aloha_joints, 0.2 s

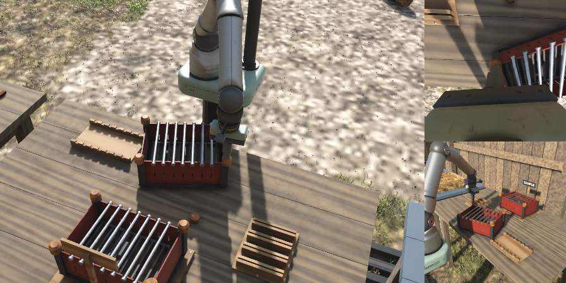R joints -37 34 -10 95 8 52 16, 517 270 164, 1 1 -100, 13 -99 -1, 0. Torso joints 583. Base. Camera 1508 587 1189, -69 -26 -68, -38 93 3
[-0.648, 0.593, -0.182, 1.651, 0.133, 0.903, 0.282, 0.00, 0.583, 0.000, 0.000, 0.000]

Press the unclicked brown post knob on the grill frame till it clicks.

[-0.651, 0.582, -0.182, 1.653, 0.129, 0.915, 0.287, 0.00, 0.582, 0.000, 0.000, 0.000]
